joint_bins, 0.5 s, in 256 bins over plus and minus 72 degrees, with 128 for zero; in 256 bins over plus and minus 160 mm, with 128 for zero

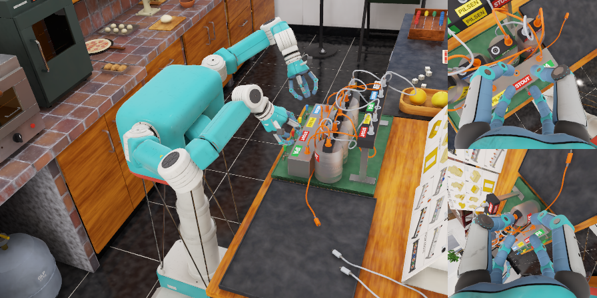R joints 95 56 -56 106 -93 76 82, 502 -91 322, 49 40 -78, -87 22 -44, 36, tips 0 -24 123, 25 0 123, 0 25 124, -25 0 123. L joints 83 79 -51 122 -86 72 -10, 454 215 285, 48 -34 -81, 12 -89 45, 35, tips 0 25 123, 24 0 123, 0 -24 123, -25 0 123. Torso joints 453. Base. Camera 880 -1188 1138, -40 70 -59, 90 42 -11

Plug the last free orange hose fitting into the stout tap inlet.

128 128 128 128 128 128 128 74 128 128 128 128 128 128 128 128 128 128 128 128 128 128 128 129 128 128 128 72 128 128 128 128 128 128 128 128 128 128 128 128 128 136 134 110
